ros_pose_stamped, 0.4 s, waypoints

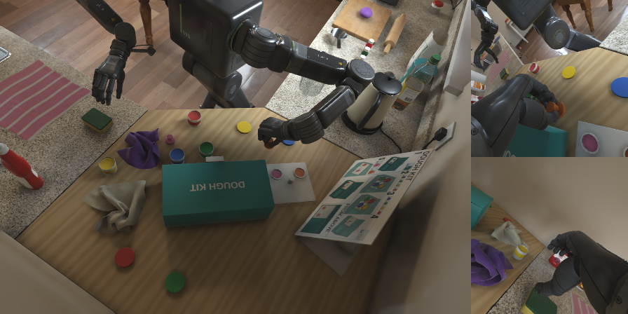R 376 -76 154, 48 28 -83, 72 42 56, 72, tips 15 3 124, 21 91 125, 4 91 125, -12 91 122, -28 92 108. L 106 405 144, 1 0 -100, 8 100 0, 9, tips 15 -31 125, 24 -56 126, 6 -53 125, -10 -42 58, -22 -41 53. Base. Camera 696 642 988, -46 -27 -85, -67 74 12
right_pose: {position: {x: 0.3761, y: -0.0763, z: 0.1544}, orientation: {x: 0.476, y: 0.830, z: 0.254, w: 0.143}}
right_gripper: {position: 0.0725}
right_thumb: {thumb_x: 0.0145, thumb_y: 0.0033, thumb_z: 0.1243}
right_index: {index_x: 0.0211, index_y: 0.0908, index_z: 0.1254}
right_middle: {middle_x: 0.0036, middle_y: 0.0908, middle_z: 0.1249}
right_ring: {ring_x: -0.0125, ring_y: 0.0913, ring_z: 0.1218}
right_little: {little_x: -0.0277, little_y: 0.0923, little_z: 0.1081}
left_pose: {position: {x: 0.1063, y: 0.4046, z: 0.1443}, orientation: {x: 0.038, y: 0.999, z: 0.001, w: 0.004}}
left_gripper: {position: 0.0089}
left_thumb: {thumb_x: 0.0153, thumb_y: -0.0309, thumb_z: 0.1248}
left_index: {index_x: 0.0242, index_y: -0.0562, index_z: 0.1259}
left_middle: {middle_x: 0.0062, middle_y: -0.0532, middle_z: 0.1254}
left_ring: {ring_x: -0.0103, ring_y: -0.0421, ring_z: 0.0578}
left_little: {little_x: -0.0219, little_y: -0.0407, little_z: 0.0526}
base: {forward: 0.0000, left: 0.0000, turn_left: 0.000}

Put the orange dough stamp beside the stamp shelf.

right_pose: {position: {x: 0.3763, y: -0.0763, z: 0.1542}, orientation: {x: 0.476, y: 0.830, z: 0.254, w: 0.143}}
right_gripper: {position: 0.0726}
right_thumb: {thumb_x: 0.0146, thumb_y: 0.0030, thumb_z: 0.1243}
right_index: {index_x: 0.0211, index_y: 0.0910, index_z: 0.1254}
right_middle: {middle_x: 0.0037, middle_y: 0.0910, middle_z: 0.1250}
right_ring: {ring_x: -0.0124, ring_y: 0.0915, ring_z: 0.1218}
right_little: {little_x: -0.0276, little_y: 0.0926, little_z: 0.1083}
left_pose: {position: {x: 0.0676, y: 0.3862, z: 0.0831}, orientation: {x: 0.056, y: 0.998, z: -0.001, w: 0.000}}
left_gripper: {position: 0.0000}
left_thumb: {thumb_x: 0.0164, thumb_y: -0.0388, thumb_z: 0.1229}
left_index: {index_x: 0.0226, index_y: -0.0507, index_z: 0.1234}
left_middle: {middle_x: 0.0061, middle_y: -0.0519, middle_z: 0.1248}
left_ring: {ring_x: -0.0097, ring_y: -0.0419, ring_z: 0.0586}
left_little: {little_x: -0.0210, little_y: -0.0400, little_z: 0.0536}
